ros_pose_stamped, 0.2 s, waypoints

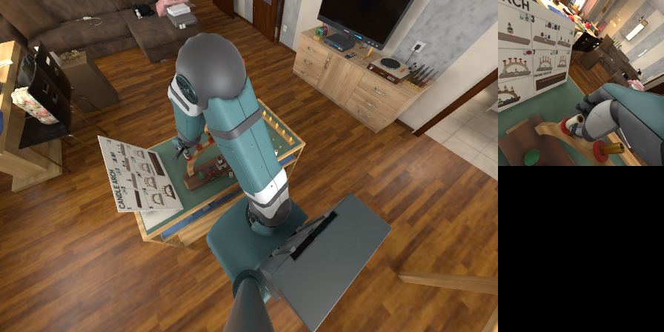R 518 84 975, 0 1 -100, 99 14 0, 12, tips 15 33 124, 24 59 125, 6 60 125. Base. Camera -9 131 1624, 38 -31 -87, -63 -77 0
pose: {position: {x: 0.5180, y: 0.0838, z: 0.9753}, orientation: {x: -0.656, y: -0.755, z: -0.002, w: 0.002}}
gripper: {position: 0.0117}
thumb: {thumb_x: 0.0152, thumb_y: 0.0328, thumb_z: 0.1243}
index: {index_x: 0.0242, index_y: 0.0593, index_z: 0.1252}
middle: {middle_x: 0.0060, middle_y: 0.0596, middle_z: 0.1248}
base: {forward: 0.0000, left: 0.0000, turn_left: 0.000}

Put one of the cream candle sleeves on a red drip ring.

pose: {position: {x: 0.5181, y: 0.0839, z: 0.9734}, orientation: {x: -0.656, y: -0.755, z: -0.003, w: 0.002}}
gripper: {position: 0.0000}
thumb: {thumb_x: 0.0163, thumb_y: 0.0424, thumb_z: 0.1218}
index: {index_x: 0.0231, index_y: 0.0538, index_z: 0.1235}
middle: {middle_x: 0.0065, middle_y: 0.0556, middle_z: 0.1231}
base: {forward: 0.0000, left: 0.0000, turn_left: -0.001}
